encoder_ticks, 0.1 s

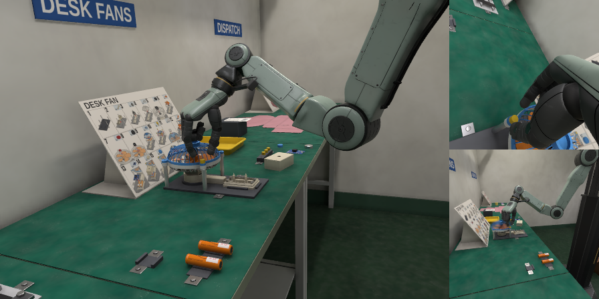R joints 20 16 107 35 -100 -52, 591 -58 923, 4 1 -100, 72 69 4, 15, tips 19 32 149, 20 81 150, 8 52 90, -13 48 80. Torso joints 664. Base. Camera 180 750 1156, 38 -89 -25, -92 -38 -6
2280,2227,3262,2442,911,1460,15,19,32,149,20,81,150,8,52,90,-13,48,80,664,0,0,2048

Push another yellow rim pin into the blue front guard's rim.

2280,2230,3264,2443,906,1463,14,19,32,149,20,81,150,7,52,90,-13,48,80,664,0,0,2048
